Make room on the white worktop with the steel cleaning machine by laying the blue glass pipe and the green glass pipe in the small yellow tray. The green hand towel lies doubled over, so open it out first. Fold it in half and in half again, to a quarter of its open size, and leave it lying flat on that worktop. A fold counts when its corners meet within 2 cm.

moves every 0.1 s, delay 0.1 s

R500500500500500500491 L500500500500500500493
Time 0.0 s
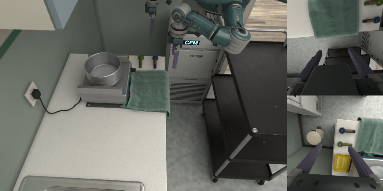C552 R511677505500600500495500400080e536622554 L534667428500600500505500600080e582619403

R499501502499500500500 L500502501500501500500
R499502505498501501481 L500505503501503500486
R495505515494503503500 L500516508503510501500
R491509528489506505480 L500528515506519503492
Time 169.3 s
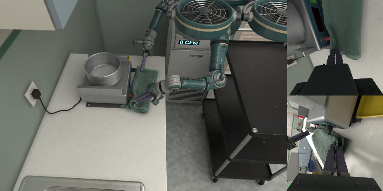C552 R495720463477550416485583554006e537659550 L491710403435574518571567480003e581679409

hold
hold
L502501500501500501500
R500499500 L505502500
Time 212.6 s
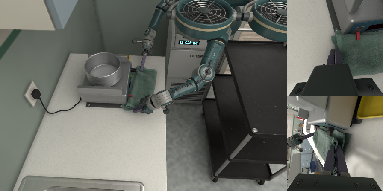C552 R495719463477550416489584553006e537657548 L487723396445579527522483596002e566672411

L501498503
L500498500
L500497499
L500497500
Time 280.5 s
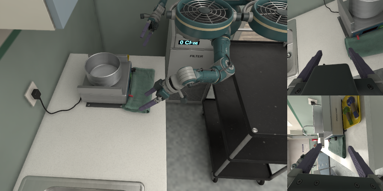C552 R497695500458537417517593533080e548658597 L498683380435576508527513596080e581657403

hold
hold
hold
hold
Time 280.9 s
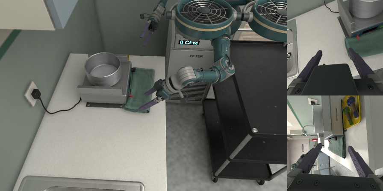C552 R497695500458537417517593533080e548658597 L498683380435576508527513596080e581657403

done
